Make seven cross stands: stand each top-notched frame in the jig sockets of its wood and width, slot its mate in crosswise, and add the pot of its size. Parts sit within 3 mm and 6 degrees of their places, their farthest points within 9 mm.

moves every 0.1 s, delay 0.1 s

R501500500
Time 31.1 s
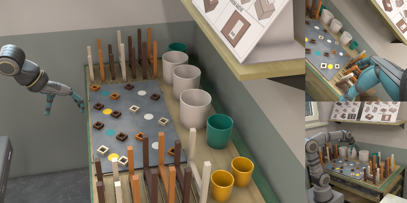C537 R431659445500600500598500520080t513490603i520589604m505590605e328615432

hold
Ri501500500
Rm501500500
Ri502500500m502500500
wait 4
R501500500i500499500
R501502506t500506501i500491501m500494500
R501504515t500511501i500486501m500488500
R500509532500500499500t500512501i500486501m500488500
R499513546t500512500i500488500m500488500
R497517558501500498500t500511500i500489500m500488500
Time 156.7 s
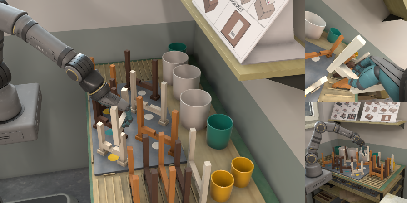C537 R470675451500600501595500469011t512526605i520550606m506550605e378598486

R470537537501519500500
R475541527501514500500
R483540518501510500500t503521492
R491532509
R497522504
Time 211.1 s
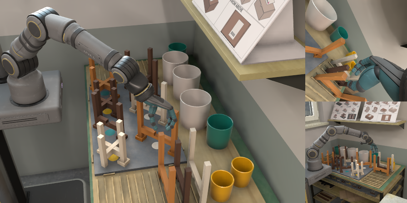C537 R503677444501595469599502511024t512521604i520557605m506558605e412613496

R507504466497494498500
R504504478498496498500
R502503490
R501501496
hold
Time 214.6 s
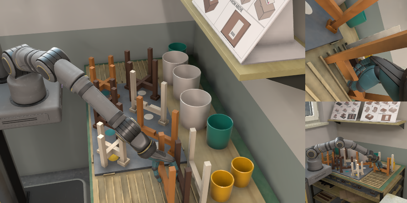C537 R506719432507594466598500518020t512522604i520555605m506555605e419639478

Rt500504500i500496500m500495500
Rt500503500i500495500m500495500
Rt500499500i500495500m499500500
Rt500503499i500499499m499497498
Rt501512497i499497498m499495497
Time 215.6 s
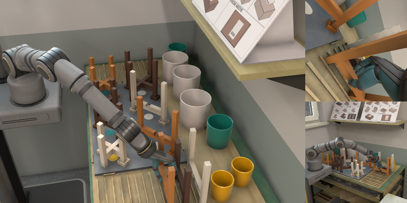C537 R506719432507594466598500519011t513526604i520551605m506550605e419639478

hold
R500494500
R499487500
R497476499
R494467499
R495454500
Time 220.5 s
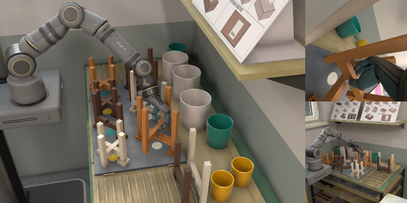C537 R501709485479592467584500446012t512527604i520551605m506551606e426623538

R500503500
R501503500
R500504500
R500505500
R500506500t502517494m498489495
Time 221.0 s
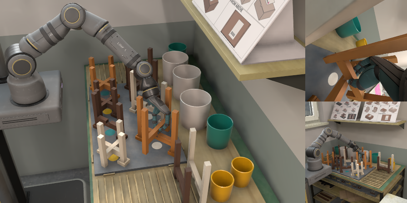C537 R501711485480592467583498444011t512527604i520551605m506551606e426625539

R500506500
hold
hold
hold
R500503499t502513496i500494499m501493497
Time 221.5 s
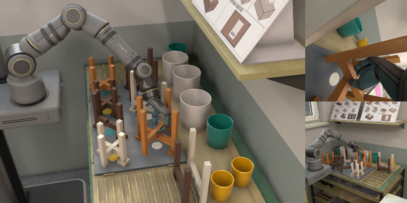C537 R501712486480592467583498444011t512526604i520551605m504550605e427625539

Rt501504499i500498500m500497499
Rt500499500i500501500m500501500
Rt500499500m499501500
Rt500499500i500502500m500502500
Rt500498500i500503500m500502500
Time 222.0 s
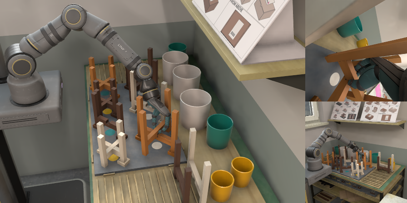C537 R501713486480592467583498444015t512524604i520552605m504552606e427626539

Rt500496500i500505500m500506500
Rt501495500m501505500
Rt502495500
hold
R500499500
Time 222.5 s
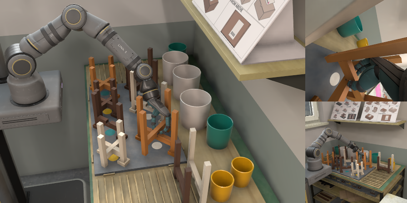C537 R501713485480592467583498444024t512521604i520557605m505557606e427626539

R500493500t502497501
R500487500501500500500
R499482499504501500500t500501501
R497481498509502501500t499503500
R496485498512502502500
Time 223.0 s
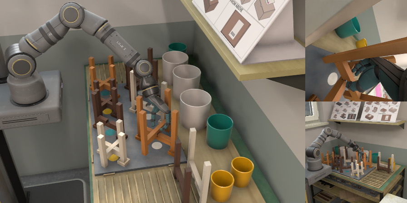C537 R501708486479593471582501443026t513519605i520558605m505558606e425622536

R496489498514502502500
R496494499514502503500
R496497499514502502500
R496499498514502502500
R496500498514502502500
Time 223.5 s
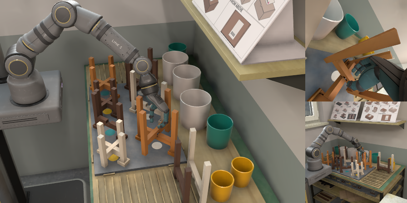C537 R499705486476596490581514443025t513520605i520558605m505558606e423617527

R496500498515502502500
R496500499514502502500
R496500499514502502500
R497501499513501502500
R497501498510501502500
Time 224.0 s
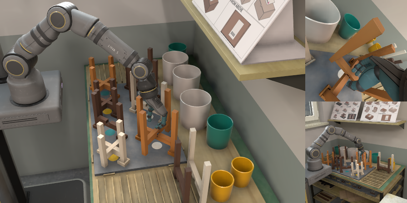C537 R497705486473596511578529445024t513520605i520558605m505558606e422616517

R498502499507501501500
hold
hold
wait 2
R499502501
R499505502
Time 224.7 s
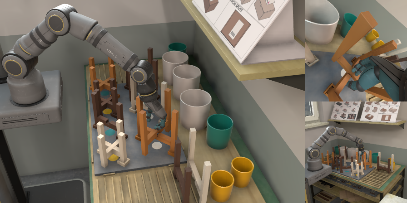C537 R496705486472594519578534447024t513520605i520558605m505558606e422616512

R500507502
R501508501
R502509500
R502511500501500501500m501501500
R501512500i500503501
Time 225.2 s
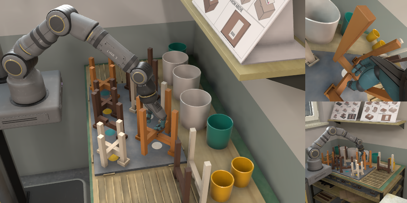C537 R497708486473594519578533447023t513520605i520556605m505557605e423618512

R500513500
R499514501i501504501m501502501
R498515501i501506501
R497515502m500504502
Ri501508502m500505502
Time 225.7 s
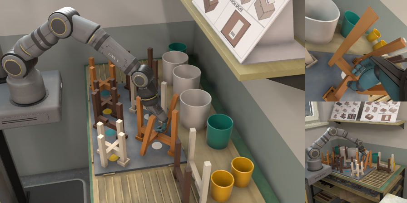C537 R497710486473594520578534447021t513521605i519553604m506555604e424619512

Ri501508502m500505502
Ri502509502m500506502
Ri502510502
R499505500m500506502
R499499500i502511502m500507502
R500490500
R501473501500499500500i502510502
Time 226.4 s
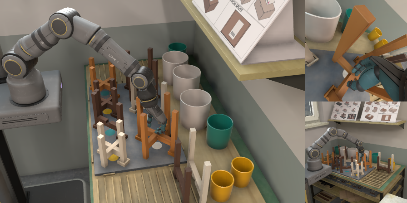C537 R497711486472594520578534447023t513521605i520556605m506557605e424619512

R503455501500498499500i501504501m500500499
R505441503501496498500i499495499m500496499
R509437505502494496500i499493499
R514438508503490494500i499494499
R519444511504487491500
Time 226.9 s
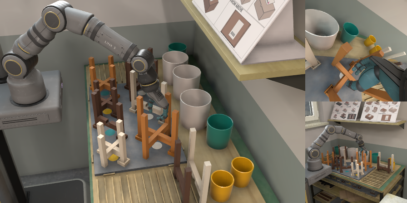C537 R499690488474595520581532452026t513521605i521560606m506559606e417612512

R523456514505484489500
R526470514506483488500
R527483515506482488500
R527492514506482487500
R526498515506482487500
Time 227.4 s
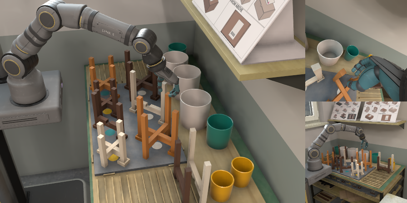C537 R509674493484596521594521473025t513521605i520558606m506558605e417612509

R526500514506482487500
R526501515505482488500
R526502514505482488500
R523501513505484489500
R519501510505487490500
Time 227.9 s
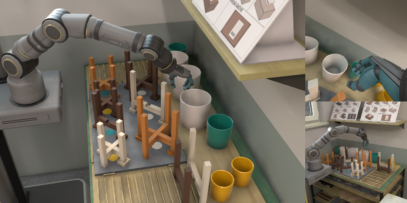C537 R521674500496596526600504502025t513521605i520558606m506558605e422619503

R513501507504491493500
R509501505502494495500
hold
hold
hold
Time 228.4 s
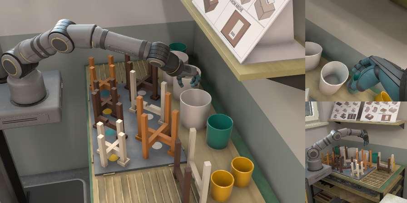C537 R527674503502595530598493516025t513521605i520558606m506558605e425625500

hold
B499497500
B496489500
B492477500
B489465500
B485455500
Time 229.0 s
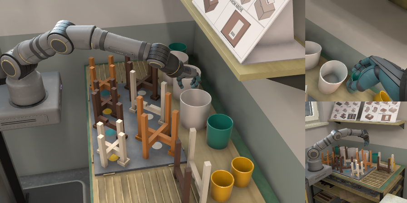C537 R527674500502595530598493516025t513521605i520558606m506558605e425625495

B482446500
B480439500
B479435500
B478434500
B478436501
